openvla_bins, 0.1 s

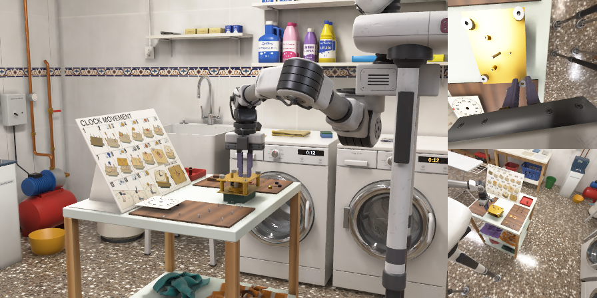R 63 72 1525, 0 99 15, 97 4 -24, 14. Base. Camera 403, 0 -99 -16

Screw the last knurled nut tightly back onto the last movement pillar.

128 130 128 128 128 128 0 128 128 128
